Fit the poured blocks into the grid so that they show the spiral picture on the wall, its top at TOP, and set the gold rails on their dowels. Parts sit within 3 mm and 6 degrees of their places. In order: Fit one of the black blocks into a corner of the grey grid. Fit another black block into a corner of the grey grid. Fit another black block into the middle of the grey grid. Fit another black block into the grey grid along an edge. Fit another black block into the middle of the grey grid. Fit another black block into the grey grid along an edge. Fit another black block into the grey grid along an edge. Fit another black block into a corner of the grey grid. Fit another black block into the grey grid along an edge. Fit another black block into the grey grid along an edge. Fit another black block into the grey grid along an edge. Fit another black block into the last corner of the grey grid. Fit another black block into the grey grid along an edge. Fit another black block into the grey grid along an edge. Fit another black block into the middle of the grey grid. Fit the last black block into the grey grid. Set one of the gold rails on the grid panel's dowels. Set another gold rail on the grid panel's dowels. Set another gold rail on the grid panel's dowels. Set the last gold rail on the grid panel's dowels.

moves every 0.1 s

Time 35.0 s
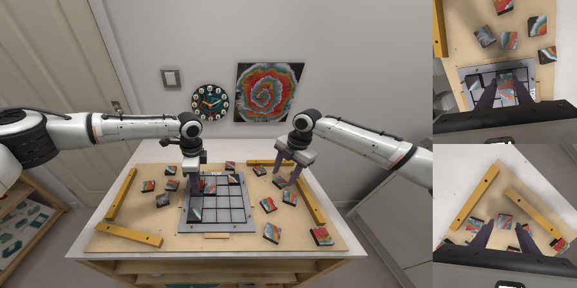C538 R565624348500600500553500415062e606555285 L478621337500600500499500600045e415537299 E500538

R500516500 L501514500
R500513500 L501512500
R500509500 L500508500
R500505500 L499504500
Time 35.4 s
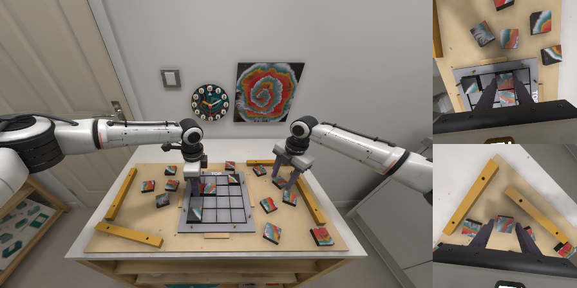C538 R565629348500600500552500415062e605557285 L478626337500600500499500600045e416540299 E500538

R500502500
L500501500
hold
hold
R500500500500500500477 L500500500500501500510
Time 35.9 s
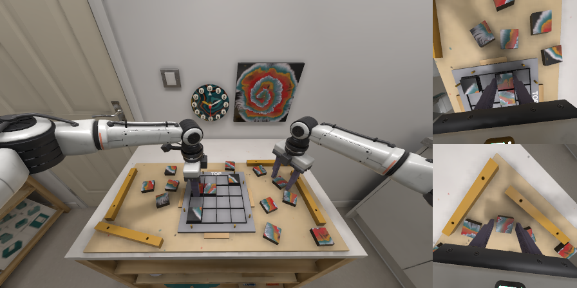C538 R565629348500600500552500415062e605557285 L478626337500600500499500600045e416540299 E500538

hold
hold
hold
hold
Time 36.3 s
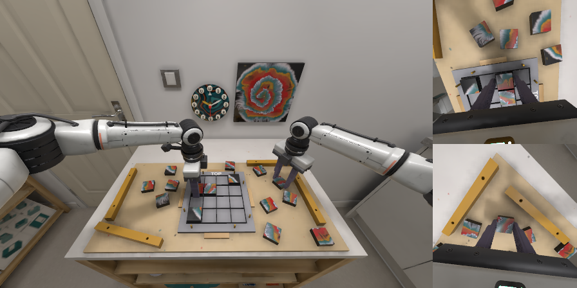C538 R565629348500600500552500415045e605557285 L478626337500600500500500600055e416540299 E500538

hold
R500495500500500500492 L500498500
R500487500 L500493500500499500500
R498479500501502501500 L499487500
